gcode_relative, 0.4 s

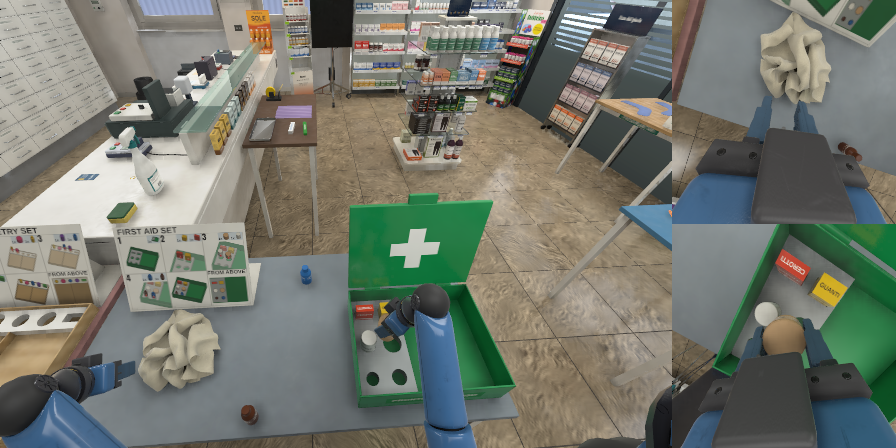R 457 -176 935, 26 23 -94, 64 -77 -1, 52. L 369 461 994, 49 8 -87, 17 -99 0, 34. Base. Camera 113 -7 1647, 73 -6 -68, -8 -100 0

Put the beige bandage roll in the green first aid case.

T1 G91 G1 X0.6 Y-23.7 Z-51.0 A-0.3 B0.4 C-0.8 S43.3
